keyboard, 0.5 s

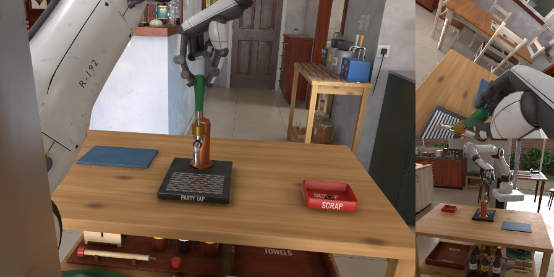R -13 152 840, -1 100 -1, -97 0 25, 20, tips 21 45 176, 34 89 178, 9 86 177, -14 57 90, -30 56 81. Camera 443, 1 34 94, 100 -3 0

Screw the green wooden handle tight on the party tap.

> a1 r1 s2 e42 x16 thumb 2 8 -3 index 0 -4 -3 middle -1 -4 -2 ring 0 1 -7 little 0 2 -6
